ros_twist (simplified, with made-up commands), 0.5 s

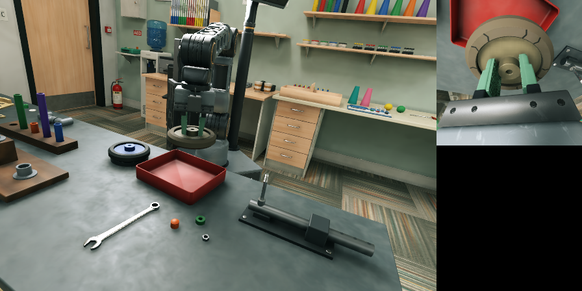R 351 -207 163, 1 0 -100, 37 93 0, 31. Base. Camera 905 -419 366, -82 43 -38, 42 90 11

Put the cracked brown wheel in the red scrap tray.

twist: {linear: {x: -0.037, y: -0.023, z: -0.123}, angular: {x: 0.01, y: -0.01, z: -0.11}}
gripper: {position: 0.000}
cmd_vel: {linear: {x: 0.000, y: 0.000}, angular: {z: 0.000}}
